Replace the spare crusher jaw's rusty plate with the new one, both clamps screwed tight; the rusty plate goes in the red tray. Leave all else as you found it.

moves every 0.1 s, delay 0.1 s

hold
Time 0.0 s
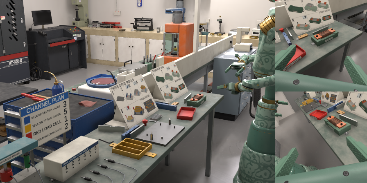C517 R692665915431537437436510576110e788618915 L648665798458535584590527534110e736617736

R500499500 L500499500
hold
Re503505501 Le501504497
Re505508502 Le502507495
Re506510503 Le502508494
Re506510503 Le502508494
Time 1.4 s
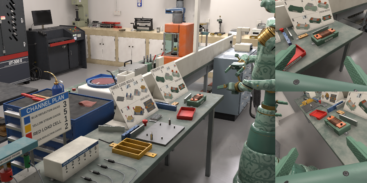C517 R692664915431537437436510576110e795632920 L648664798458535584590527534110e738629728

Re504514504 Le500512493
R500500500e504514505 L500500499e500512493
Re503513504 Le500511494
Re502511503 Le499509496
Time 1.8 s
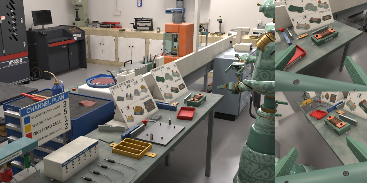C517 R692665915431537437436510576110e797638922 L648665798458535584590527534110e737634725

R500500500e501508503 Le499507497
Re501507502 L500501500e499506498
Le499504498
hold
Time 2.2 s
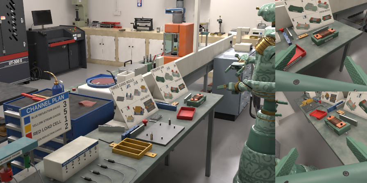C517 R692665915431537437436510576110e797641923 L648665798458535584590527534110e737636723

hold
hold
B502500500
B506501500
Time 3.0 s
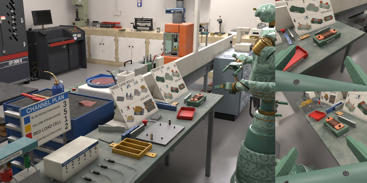C517 R685665917432537437436510576110e790641925 L641665800458535584590528534110e730637725

L499500501 B531507501
B534508501
B536509501
B537509501
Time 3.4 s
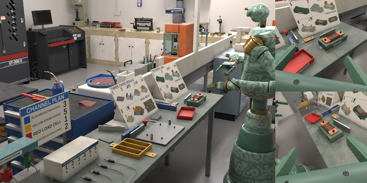C517 R668665922432537437435510576110e775641929 L624665805458535583590527534110e716637730

B537509502
B536508502
B534508501
B531507501
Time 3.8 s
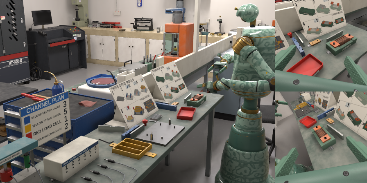C517 R655665926432537436435510575110e759641934 L611665808457535583590527534110e701637734

B527506501
B522505501
B517504501
B512503500
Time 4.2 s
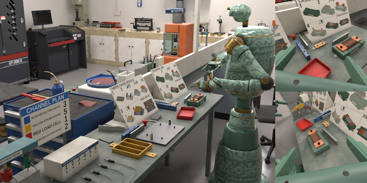C517 R644665929432537436435510575110e749641938 L601665811457535583590527535110e692637737

hold
hold
hold
hold
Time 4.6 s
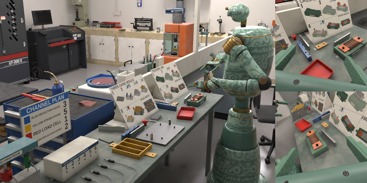C517 R644665929432537436435510575110e748641938 L600665811457535583590528535110e690637738

hold
hold
hold
hold
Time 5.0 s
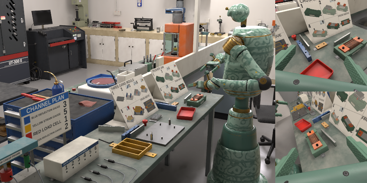C517 R643665929432537436435510575110e748641938 L600665811457535583590527535110e691637738

R499499500
R497498500498502500500
R493495499495504500500e498502499
R489492499492506500500e497501501
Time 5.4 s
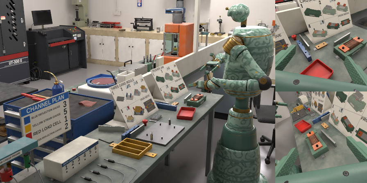C517 R641663929430533437438514577110e748642937 L600665811457535583590527535110e691637738

R486489499489507500500e496502501
R483487500485509499500e495504499
R479484500482511499500e494505498
R476481502478513499500e493505498
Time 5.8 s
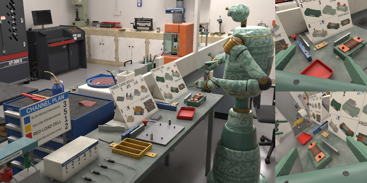C517 R634658929423522441448530580110e745643938 L600665811457535583590527535110e691637738

R474479503474514498500e492506498
R473477506470515497500e491507498
R472476509466516497500e490508497
R471477511462516496500e488508497
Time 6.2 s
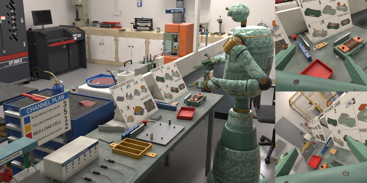C517 R623649931411502454466566567110e741646937 L600665811457535583590527535110e691637738

R471479514457515495500e486508497
R471482517453515495500e485508497
R472487519450514494500e484507497
R473494520447513493500e483507497
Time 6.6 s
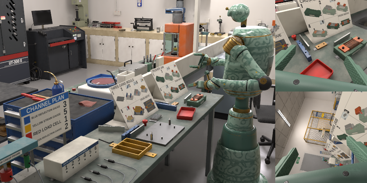C517 R610641938403485479482597514110e734649937 L600665811457535583590527535110e691637738

R474502519444513492500
R476511516442513491500
R477519511441512490500
R479527505440512489500e480505499
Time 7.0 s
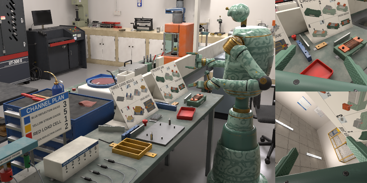C517 R598647946401495510489569429110e726652935 L600665811457535583590527535110e691637738

R482534498440512488500e479504500
R485539490441513486500e479503499
R489542482444514484500e478502499
R495543473448514483500e478501500
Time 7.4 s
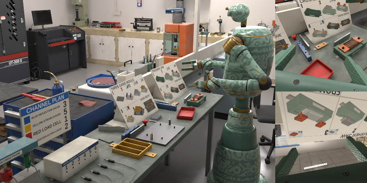C517 R592662941405525520480503402110e717653935 L600665811457535583590527535110e691637738

R500543466451515481500e478500500
R506541461455515478500e477499500
R512538458461516476500e477498500
R517534457466516475500e478497500
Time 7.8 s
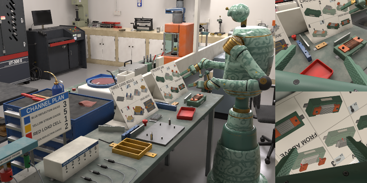C517 R594680925423562510452452427110e707654934 L600665811457535583590527535110e691637738

R521528458471515475500e479497500
R525523460476514475500e479497500
R527518464482514475500e480496500
R528513469487513476500e480495499
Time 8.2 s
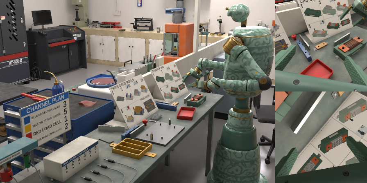C517 R605690907451587497421454459110e699652934 L600665811457535583590527535110e691637738

R528509474491511478500e482495499
R526505479494510480500e484496499
R524503484497509482500e485496499
R522501487499507484500e486496499
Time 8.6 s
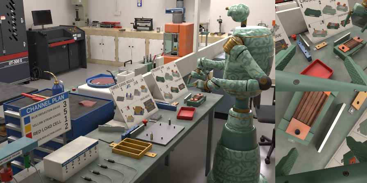C517 R616693898478597494406477476110e692651933 L600665811457535583590527535110e691637738

R519499490501506487500e487496499
R516499493502505489500
R512498496503504491500
R510498497502503493500
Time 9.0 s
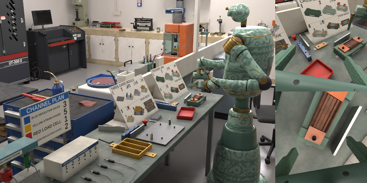C517 R623692894494600498402494484110e687649933 L600665811457535583590527535110e691637738

R507498498502502495500
R505499499502502496500
R503499500
hold
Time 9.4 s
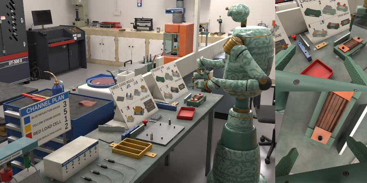C517 R626692894500600500401500486110e685648933 L600665811457535583590527535110e691637738

hold
R501510500500504500460
R501519500500508500460
R501522500500509500460
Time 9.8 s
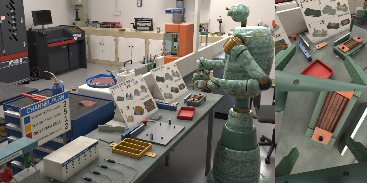C517 R626696894500600500400500492075e687650932 L600665811457535583590527535110e691637738

R501521501500508500460
R501518500500505500460e507508492
R500514500500502501483
R500507500
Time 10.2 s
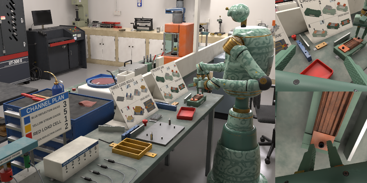C517 R626704894500600500400500500021e689653929 L600665811457535583590527535110e691637738

hold
hold
R500500500500477500479
R500500500500453500500
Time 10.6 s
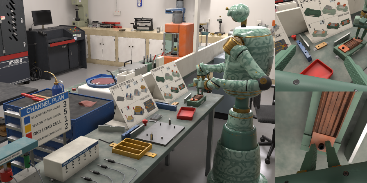C517 R626705894500600500401500487012e689652929 L600665811457535583590527535110e691637738

R501499500500445499500
R501499500500445499500
R501499500500444500500
R501499500501444500500
